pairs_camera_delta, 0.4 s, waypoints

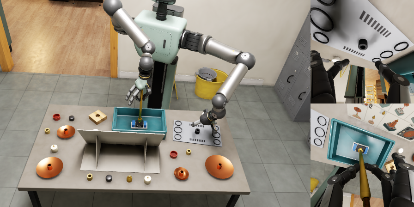R -79 -28 1581, -14 78 62, -90 17 -41, 7, tips 0 -13 144, 23 78 145, 0 11 146, -23 78 145. L 270 122 1682, -28 33 90, -91 20 -36, 63, tips 0 41 145, 23 -100 131, 0 -40 147, -23 -102 129. Base. Camera 1245, 9 -76 -65

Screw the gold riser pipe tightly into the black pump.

R: position x=+0 y=+1 z=+1 rotation rx=+3.8 ry=-29.1 rz=-24.7 grip=-7 thumb thumb_x=+0 thumb_y=+19 thumb_z=-10 index index_x=+0 index_y=+0 index_z=+0 middle middle_x=+0 middle_y=-31 middle_z=-18 ring ring_x=+0 ring_y=+0 ring_z=+0 | L: position x=+0 y=+0 z=+0 grip=+1 thumb thumb_x=+0 thumb_y=+0 thumb_z=+0 index index_x=+0 index_y=-2 index_z=-2 middle middle_x=+0 middle_y=+0 middle_z=+0 ring ring_x=+0 ring_y=-1 ring_z=+0 | base forward=+0 left=+0 turn_left=+0.0
